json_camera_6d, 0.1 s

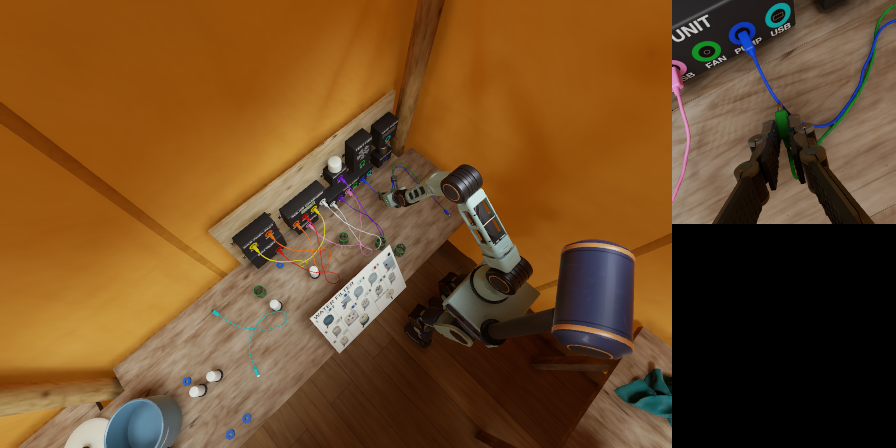R 231 -139 1555, -24 -11 96, 87 -47 16, 12. Base. Camera 1453, -3 -40 -91
{"arm": {"position": [0.231, -0.139, 1.555], "rotation": [-0.437, -0.875, -0.210, 0.866, -0.472, 0.163], "gripper": 0.012}, "base": [0.000, 0.000, 0.000]}

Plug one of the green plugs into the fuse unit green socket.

{"arm": {"position": [0.180, -0.138, 1.557], "rotation": [-0.572, -0.783, -0.244, 0.744, -0.621, 0.246], "gripper": 0.000}, "base": [0.000, 0.000, 0.000]}
